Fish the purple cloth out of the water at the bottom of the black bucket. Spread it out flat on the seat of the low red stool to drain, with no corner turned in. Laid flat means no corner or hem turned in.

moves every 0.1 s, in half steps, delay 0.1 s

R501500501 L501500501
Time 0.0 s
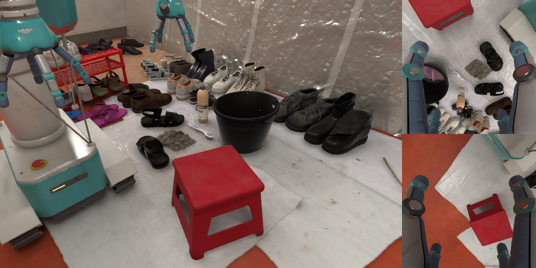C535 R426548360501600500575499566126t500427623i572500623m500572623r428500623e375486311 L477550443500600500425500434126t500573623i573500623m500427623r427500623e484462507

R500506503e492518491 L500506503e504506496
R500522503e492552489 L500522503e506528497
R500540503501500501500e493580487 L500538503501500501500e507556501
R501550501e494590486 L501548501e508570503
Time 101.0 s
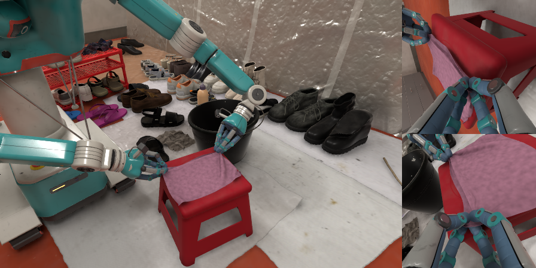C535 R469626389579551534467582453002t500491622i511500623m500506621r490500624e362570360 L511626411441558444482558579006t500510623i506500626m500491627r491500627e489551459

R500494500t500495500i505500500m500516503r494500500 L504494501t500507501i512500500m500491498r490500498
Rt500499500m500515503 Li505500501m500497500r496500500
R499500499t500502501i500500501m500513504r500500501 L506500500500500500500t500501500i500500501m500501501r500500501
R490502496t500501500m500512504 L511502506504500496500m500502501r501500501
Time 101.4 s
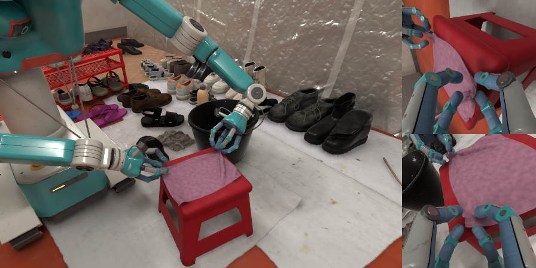C535 R469625389579551534467582453022t500480623i519500623m500516620r480500623e361571360 L511625411441559444481557580027t500520624i520500623m500479622r480500622e489550462

R480502491t500501500m500512504 L518500510509498492500
R472502488m500511504 L527498519514496486500
R468496487m500501501 L531494523517496483500e519460551
R459486481m500494500 L530482527521496479500e524444561
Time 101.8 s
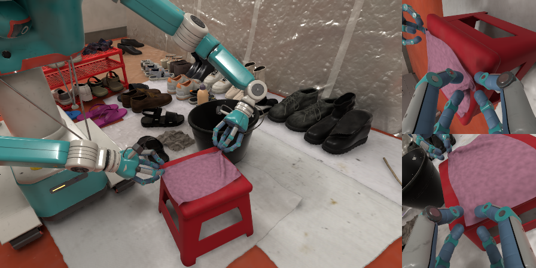C535 R465625387578552534467582453032t500481623i519500623m500526624r481500623e356573359 L514624413446566447484553583025t500519623i519500623m500481623r481500623e491548467

R453472481m500492499 L520472528523498478500
R448458478 L508462528523500475500
R442452476e424518482 L497460531524502476500
R442446476e427514480 L486460534524504476500
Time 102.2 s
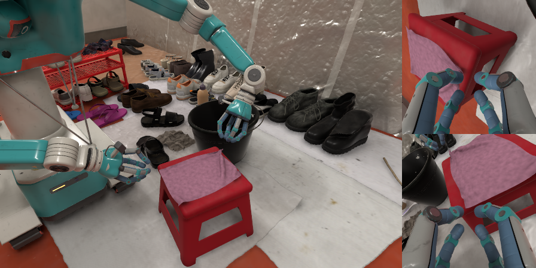C535 R455620383578552534467582453026t500481623i519500623m500521624r481500623e343578358 L519619420460582459490541591024t500519623i519500623m500481623r481500623e495535480

R442444476e431510481 L480464534524504476500
R442444476e434506481 L480472528520504480500
R444446477e438502480 L486478520511504486500
R453456481e449500483 L491490511506502494500
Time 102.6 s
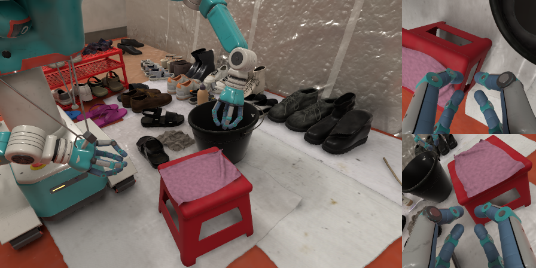C535 R442608377579552534467581453025t500481623i519500623m500519624r481500623e328580354 L516612427475594476499525597024t500519623i519500623m500481623r481500623e498519489

R466466486e463498486
R483482494e479498490 L500500500500500500500
R496494499
hold
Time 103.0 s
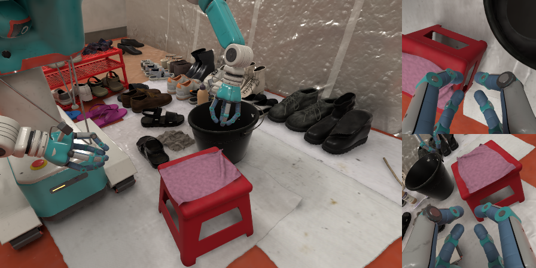C535 R434600374579552534467582453025t500481623i519500623m500519624r481500623e321580352 L514610429477595478500522598024t500519623i519500623m500481623r481500623e498516490

hold
hold
L501506493500504492500
L499510484500510483500
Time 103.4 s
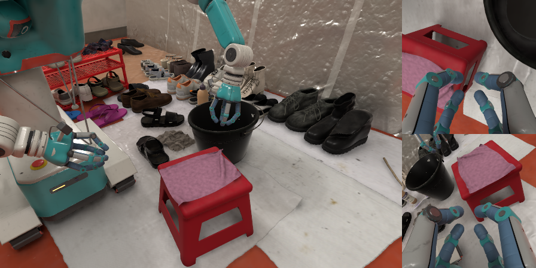C535 R434600374578552534467582453025t500481623i519500623m500519624r481500623e321580352 L514610429477595478500522598024t500519623i519500623m500481623r481500623e498516490

L497514477502514476500
L497516475502518470500
L497516469499520467500
L496518470499518467500
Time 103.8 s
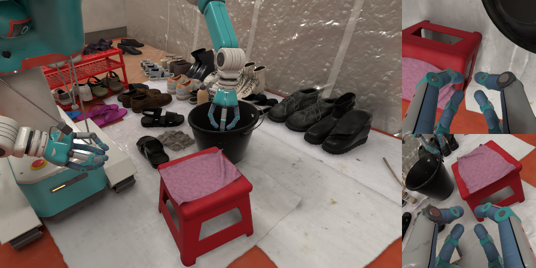C535 R434600373579552534467582453025t500481623i519500623m500519624r481500623e321580352 L514613423495598481516520597024t500519623i519500623m500481623r481500623e498518488

L496518470500518466500
L497518469500520466500
L499518470500520466500
L497520472500520466500
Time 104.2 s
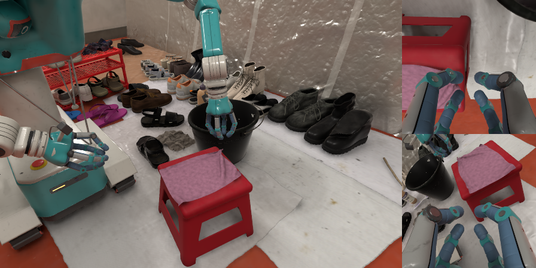C535 R434600374579552534467582453025t500481623i519500623m500519624r481500623e321580352 L514617417514597480532515594024t500519623i519500623m500481623r481500623e498522486

L496520470500518466500
L497518472500518466500
L499514476500516472500
L499514484499512479500
